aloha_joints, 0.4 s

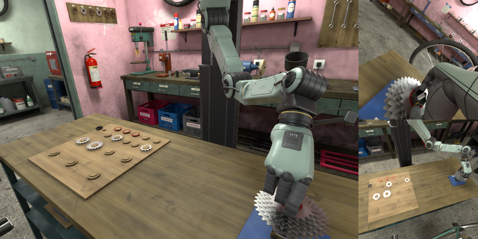R joints -30 45 63 -25 -79 38, 772 309 118, 1 -4 -100, 98 -18 2, 22, tips 23 27 129, 23 84 130, 8 53 80, -14 51 71. Torso joints 645. Base. Camera 1150 226 450, -86 -36 -37, -36 93 -5
[-0.517, 0.785, 1.091, -0.441, -1.375, 0.666, 0.19, 0.023, 0.027, 0.129, 0.023, 0.084, 0.130, 0.008, 0.053, 0.080, -0.014, 0.051, 0.071, 0.645, 0.000, 0.000, 0.000]

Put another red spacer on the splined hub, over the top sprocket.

[-0.516, 0.787, 1.106, -0.439, -1.391, 0.657, 0.24, 0.023, 0.024, 0.128, 0.021, 0.088, 0.131, 0.008, 0.053, 0.080, -0.014, 0.051, 0.071, 0.645, 0.000, 0.000, 0.000]
